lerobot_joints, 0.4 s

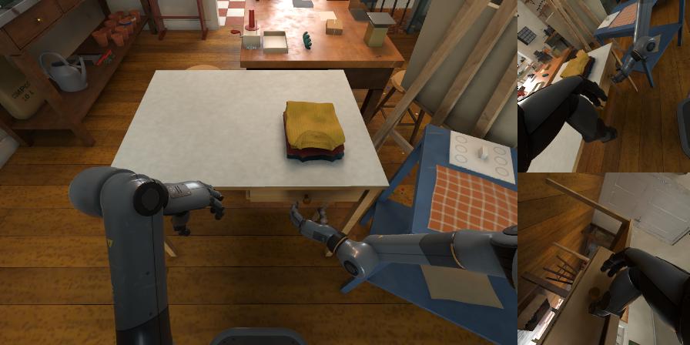R joints 39 51 -102 72 -101 -50 93, 531 -165 671, 97 -1 -26, 1 100 1, 67, tips 17 5 123, 27 89 124, 6 89 124, -16 89 121. L joints -13 -9 -17 146 13 -108 -37, 383 126 902, -2 0 -100, -62 79 1, 58, tips 16 -10 124, 27 -84 125, 6 -84 125, -16 -84 121. Torso joints 641. Base. Head 0 52. Camera 149 0 1389, 60 0 -80, 0 -100 0
{"right_j1.pos": 39.5, "right_j2.pos": 51.1, "right_j3.pos": -102.0, "right_j4.pos": 71.8, "right_j5.pos": -100.7, "right_j6.pos": -50.0, "right_j7.pos": 93.4, "right_grip.pos": 70, "right_thumb_x.pos": 16.8, "right_thumb_y.pos": 4.8, "right_thumb_z.pos": 123.5, "right_index_x.pos": 27.4, "right_index_y.pos": 88.5, "right_index_z.pos": 124.5, "right_middle_x.pos": 5.6, "right_middle_y.pos": 88.6, "right_middle_z.pos": 124.5, "right_ring_x.pos": -16.3, "right_ring_y.pos": 88.7, "right_ring_z.pos": 120.9, "left_j1.pos": -13.3, "left_j2.pos": -9.4, "left_j3.pos": -17.0, "left_j4.pos": 146.2, "left_j5.pos": 13.0, "left_j6.pos": -108.2, "left_j7.pos": -36.7, "left_grip.pos": 60, "left_thumb_x.pos": 16.4, "left_thumb_y.pos": -9.5, "left_thumb_z.pos": 123.7, "left_index_x.pos": 26.9, "left_index_y.pos": -83.7, "left_index_z.pos": 124.9, "left_middle_x.pos": 5.6, "left_middle_y.pos": -83.7, "left_middle_z.pos": 124.7, "left_ring_x.pos": -15.9, "left_ring_y.pos": -83.6, "left_ring_z.pos": 120.7, "t1.pos": 640.5, "forward.pos": 0.0, "left.pos": 0.0, "turn_left.pos": 0.0, "pan.pos": -0.1, "tilt.pos": 51.9}

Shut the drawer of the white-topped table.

{"right_j1.pos": 37.3, "right_j2.pos": 56.4, "right_j3.pos": -102.2, "right_j4.pos": 81.2, "right_j5.pos": -98.8, "right_j6.pos": -49.3, "right_j7.pos": 88.4, "right_grip.pos": 70, "right_thumb_x.pos": 16.9, "right_thumb_y.pos": 4.3, "right_thumb_z.pos": 123.2, "right_index_x.pos": 27.2, "right_index_y.pos": 88.7, "right_index_z.pos": 124.4, "right_middle_x.pos": 5.6, "right_middle_y.pos": 87.9, "right_middle_z.pos": 124.4, "right_ring_x.pos": -16.6, "right_ring_y.pos": 88.4, "right_ring_z.pos": 121.1, "left_j1.pos": -13.3, "left_j2.pos": -9.4, "left_j3.pos": -17.0, "left_j4.pos": 146.6, "left_j5.pos": 13.0, "left_j6.pos": -108.2, "left_j7.pos": -36.7, "left_grip.pos": 61, "left_thumb_x.pos": 16.4, "left_thumb_y.pos": -9.6, "left_thumb_z.pos": 123.7, "left_index_x.pos": 26.5, "left_index_y.pos": -83.7, "left_index_z.pos": 124.9, "left_middle_x.pos": 5.6, "left_middle_y.pos": -83.5, "left_middle_z.pos": 124.1, "left_ring_x.pos": -16.2, "left_ring_y.pos": -83.6, "left_ring_z.pos": 120.7, "t1.pos": 640.5, "forward.pos": -0.1, "left.pos": 0.0, "turn_left.pos": 0.0, "pan.pos": 0.1, "tilt.pos": 51.9}
